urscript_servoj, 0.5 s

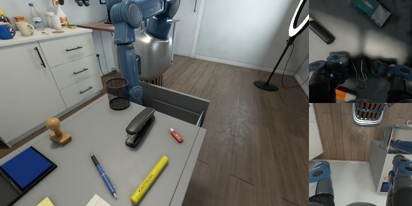R joints -19 17 4 105 -21 68 -58, 410 -91 568, 0 0 -100, 0 100 0, 115, tips 0 -72 116, 15 70 117, -15 70 117. L joints -4 93 -33 83 -12 -5 130, 475 257 17, 20 18 -96, 39 -92 -10, 37, tips 0 30 107, 15 -29 109, -15 -29 110. Torso joints 119. Camera 879 565 569, -72 -38 -58, -48 88 3
servoj([-0.3319, 0.2930, 0.0633, 1.8354, -0.3695, 1.1788, -1.0055]) # right
rq_move(0) # right
set_thumb([0.000, -0.072, 0.116]) # right
set_index([0.015, 0.070, 0.117]) # right
set_middle([-0.015, 0.070, 0.117]) # right
servoj([-0.0653, 1.6278, -0.5733, 1.4438, -0.2017, -0.0893, 2.2710]) # left
rq_move(174) # left
set_thumb([0.000, 0.030, 0.107]) # left
set_index([0.015, -0.029, 0.109]) # left
set_middle([-0.015, -0.029, 0.110]) # left
set_torso([0.119])

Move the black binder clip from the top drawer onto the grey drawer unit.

servoj([-0.3322, 0.2933, 0.0634, 1.8342, -0.3694, 1.1800, -1.0053]) # right
servoj([-0.0639, 1.6382, -0.5802, 1.4354, -0.2009, -0.0834, 2.2693]) # left
rq_move(235) # left
set_thumb([0.000, 0.020, 0.104]) # left
set_index([0.015, -0.020, 0.106]) # left
set_middle([-0.015, -0.018, 0.106]) # left
